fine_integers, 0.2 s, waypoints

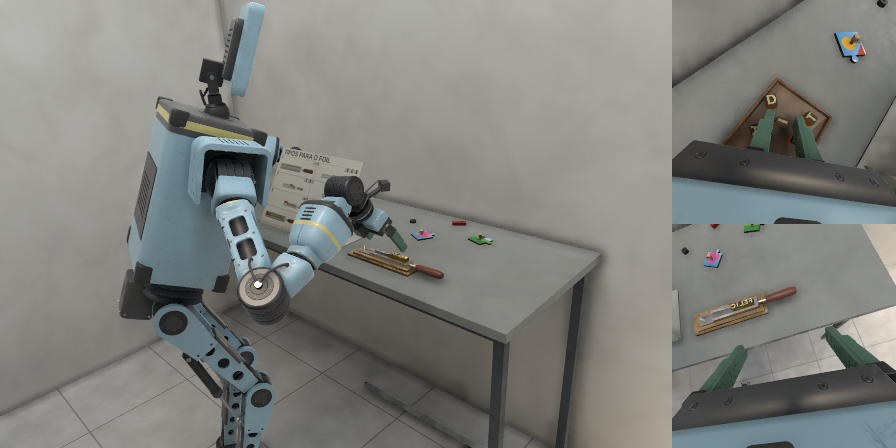R 399 -390 172, 58 16 -79, 27 -96 0, 110. L 584 446 36, 51 -41 -76, -61 -79 2, 27. Base. Camera -184 -1473 701, 36 86 -36, 91 -41 -6
39901,-39007,17194,-28704,-3881,-9700,11000,58448,44588,3650,25912,-8754,9554,2707,0,0,0

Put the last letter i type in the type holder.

39901,-39004,17189,-28618,-3979,-9767,11000,58447,44576,3669,25910,-8756,9552,807,-44,-43,-1
